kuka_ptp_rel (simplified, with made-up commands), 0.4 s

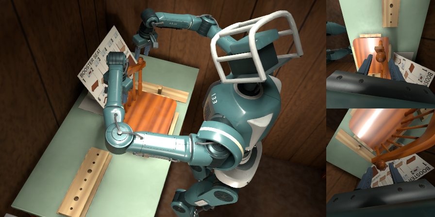R joints 87 34 -69 87 -98 102 -106, 534 -161 351, 14 6 -99, 38 92 11, 46. L joints 97 28 -83 88 -84 100 146, 491 107 345, 0 0 -100, 100 -9 0, 46. Torso joints 447. Base. Camera 35 763 1302, 22 -57 -79, -89 -44 7

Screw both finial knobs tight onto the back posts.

R: PTP_REL {A1 5.66, A2 -4.09, A3 -8.45, A4 -8.85, A5 6.27, A6 1.49, A7 -31.51}
L: PTP_REL {A1 0.35, A2 0.02, A3 -0.26, A4 -0.08, A5 0.31, A6 -0.09, A7 -0.07}
SET_torso({t1 -1.4})
